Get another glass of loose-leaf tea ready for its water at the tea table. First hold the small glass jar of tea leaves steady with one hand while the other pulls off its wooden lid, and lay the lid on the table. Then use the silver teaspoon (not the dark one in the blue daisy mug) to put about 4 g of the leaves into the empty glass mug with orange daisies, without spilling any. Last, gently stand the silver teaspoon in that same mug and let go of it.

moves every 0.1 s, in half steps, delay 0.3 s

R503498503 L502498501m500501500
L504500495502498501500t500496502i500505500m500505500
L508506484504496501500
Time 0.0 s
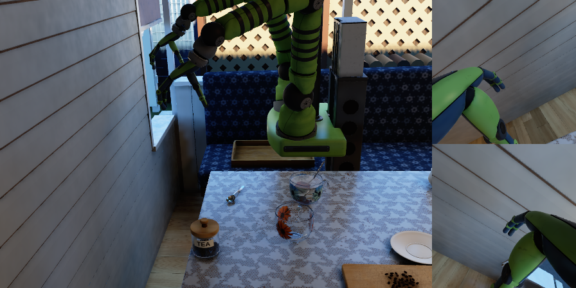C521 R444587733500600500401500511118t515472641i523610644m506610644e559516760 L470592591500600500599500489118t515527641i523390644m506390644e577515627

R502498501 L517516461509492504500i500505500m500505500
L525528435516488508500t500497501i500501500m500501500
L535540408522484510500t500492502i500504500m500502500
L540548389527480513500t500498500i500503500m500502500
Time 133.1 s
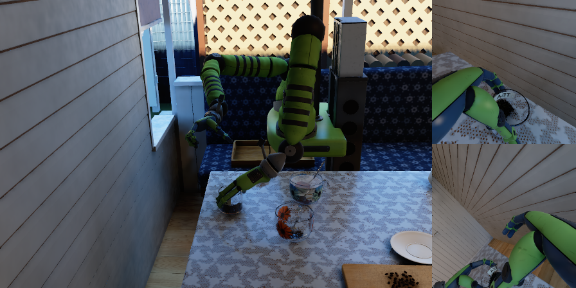C521 R491629600532531411407491463112t515478643i523604644m506604644e495591751 L505662559457579545572500569097t515515644i523404644m506403644e570538591

hold
hold
hold
hold
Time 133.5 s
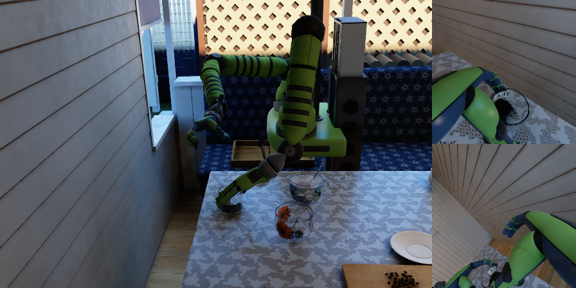C521 R491629600532531411407491463112t515478643i523604644m506604644e495591751 L505663559457579545572500569097t515516643i523403644m506403644e570538590

Li500501500m500501500
Lt500498503i500507500m500506500
Lt500488501i500512500m500512500
Li500513500m500512500
Lt500496498i500512500m500512500
L501498503t500500499i500497500m500505500
Lt500505500m500505500
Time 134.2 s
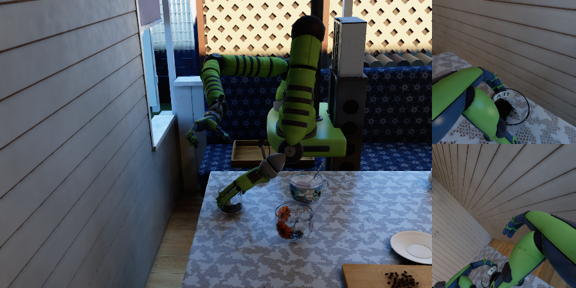C521 R491629600532531411407491463112t515478643i523604644m506604644e495591751 L505663559457579545572500569082t515508646i523412644m506412644e570538590

Lt501492503i500506499m500503499
Lt501480506i499519498m500510497
Lt501469505i499525497m500514497
Lt501467504m499514497
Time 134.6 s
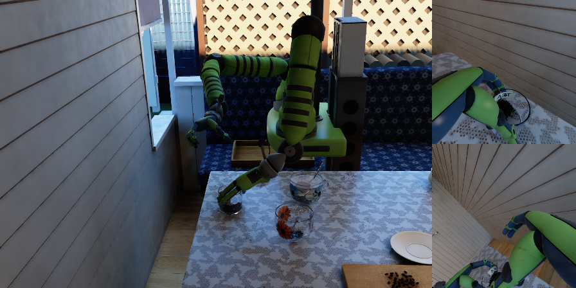C521 R491629600532531411407491463112t515478643i523604644m506604644e495591751 L505662559457579544572500569086t515514644i523411644m506414645e570538591

Li498523496
Lt501471503i498525495m499516496
hold
hold
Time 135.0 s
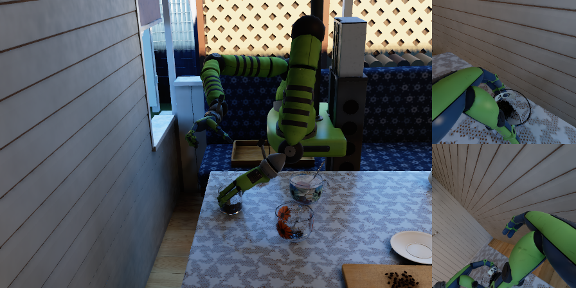C521 R491629600532531411407491463112t515478643i523604644m506604644e495591751 L505662559457579544572501569078t515507647i524414644m506414645e570538591

hold
hold
hold
L501494503
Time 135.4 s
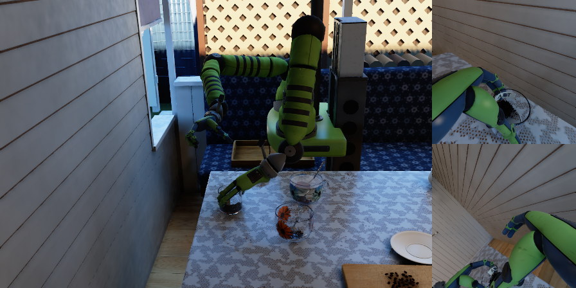C521 R491629600532531411407491463112t515478643i523604644m506604644e495591751 L505662559457579544572501569081t514510645i523414644m506414645e570538591

L500486500
L498476493501496498500
L496466481500492500500
L492462460500486500500
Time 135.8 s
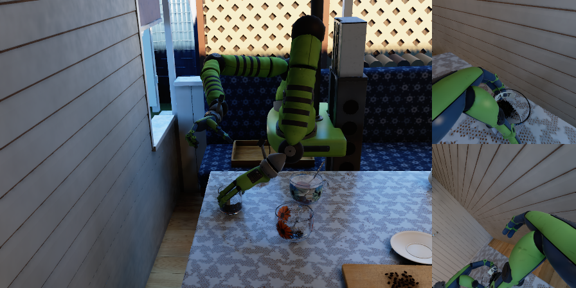C521 R491629600532531411407491463112t515478643i523604644m506604644e495591751 L505662559457579544572501569081t514510645i523414644m506414645e570538591

L485464439500478500500
L478472417500470500500t502468505i498525495
L475478403498462499500
L473486396498460499500
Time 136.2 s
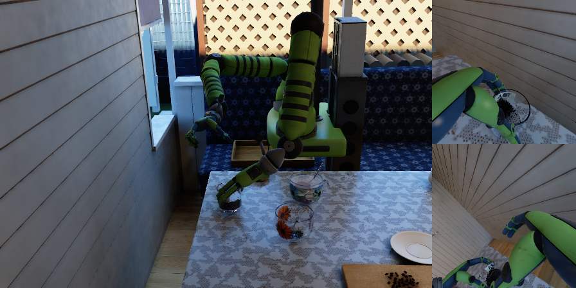C521 R491629600532531411407491463112t515478643i523604644m506604644e495591751 L503657554455579542568500573081t514510645i523414644m506414645e570535594

L471490395497460501500e494524476
L471496397499460502500
L473500398499462502500
R501496503498500499500 L471504401500462500500
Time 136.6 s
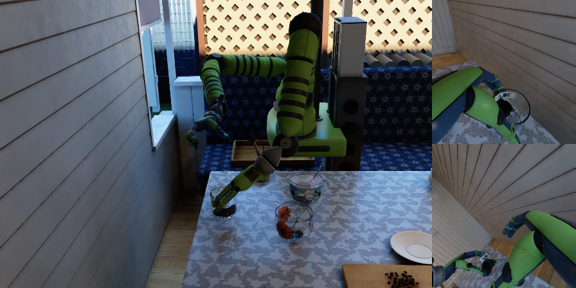C521 R491629600532531411407491463112t515478643i523604644m506604644e495591751 L498654536447579531550500587079t514508646i523414644m506414645e568537591

L473508406498464499500
L477512419498468499500
L482518435498474499500
L488524457499482502500
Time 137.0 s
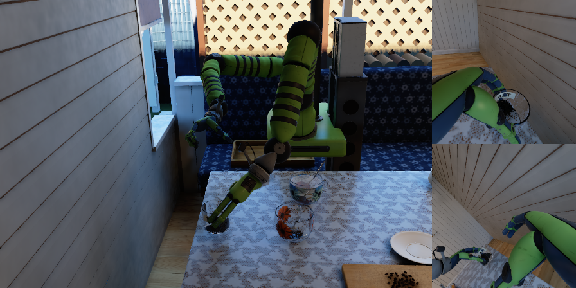C521 R491629600532531410407491463112t515478643i523604644m506604644e495592752 L492655516441579518528499596079t514508646i523414644m506414645e565543586

L494526476497490501500
L500522489
R504498501 L500514496498498499500
L502508501e501512492
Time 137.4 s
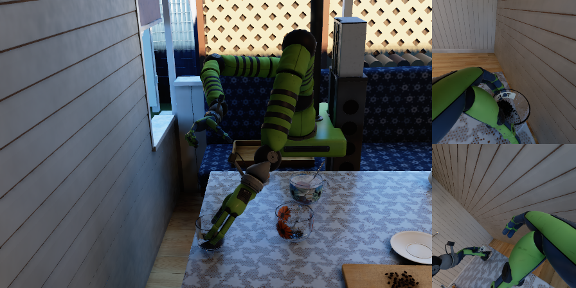C521 R491629600532530410407491464112t515478643i523604644m506604644e495592752 L488659505439579509514500599079t514508646i523414644m506414645e561549582

L501504503
hold
hold
hold
